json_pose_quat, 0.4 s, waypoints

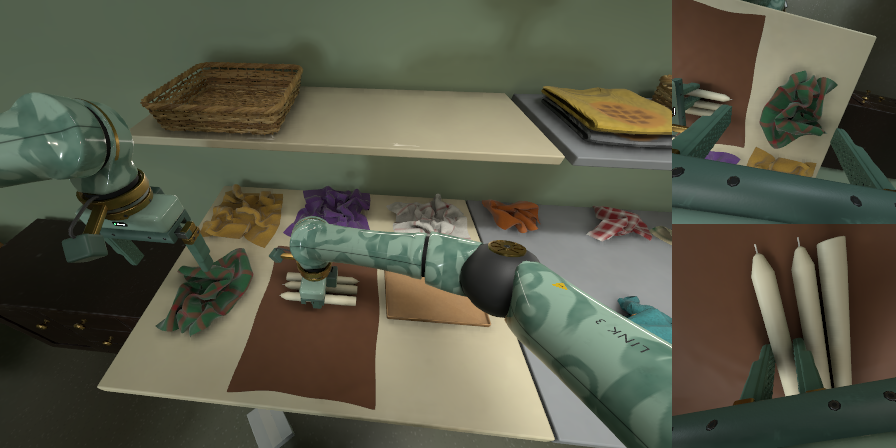R 438 80 838, 0 0 -100, 100 1 0, 22. L 361 297 1065, 1 0 -100, 1 100 0, 110. Base. Head 6 46. Camera 136 8 1405, 69 7 -72, 10 -100 0
{"right": {"position": [0.438, 0.080, 0.838], "rotation": [0.000, -0.703, -0.711, 0.000], "gripper": 0.022}, "left": {"position": [0.361, 0.297, 1.065], "rotation": [0.004, 0.004, 1.000, 0.001], "gripper": 0.110}, "base": [0.000, 0.000, 0.000], "head": [0.098, 0.800]}

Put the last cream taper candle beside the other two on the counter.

{"right": {"position": [0.439, 0.080, 0.856], "rotation": [0.001, -0.703, -0.712, 0.001], "gripper": 0.018}}
